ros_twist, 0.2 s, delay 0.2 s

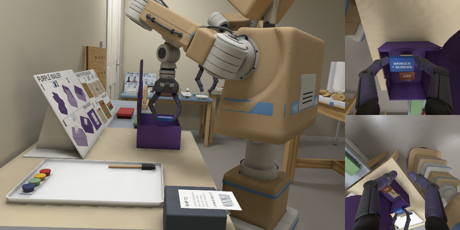R 370 -237 210, 0 0 -100, -100 -5 0, 23, tips 0 -20 146, 0 19 146. L 352 87 122, -1 1 -100, 76 65 0, 54, tips 0 35 146, 0 -36 146. Base. Camera -312 954 346, 58 -79 -19, -80 -60 6

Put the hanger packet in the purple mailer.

right_twist: {linear: {x: 0.001, y: -0.002, z: -0.001}, angular: {x: 0.00, y: 0.00, z: 0.00}}
right_gripper: {position: 0.023}
right_thumb: {thumb_x: 0.000, thumb_y: 0.000, thumb_z: 0.000}
right_index: {index_x: 0.000, index_y: 0.000, index_z: 0.000}
left_twist: {linear: {x: 0.083, y: -0.070, z: -0.154}, angular: {x: 0.00, y: 0.00, z: 0.00}}
left_gripper: {position: 0.039}
left_thumb: {thumb_x: 0.000, thumb_y: 0.000, thumb_z: 0.000}
left_index: {index_x: 0.000, index_y: 0.000, index_z: 0.000}
cmd_vel: {linear: {x: 0.000, y: 0.000}, angular: {z: 0.00}}
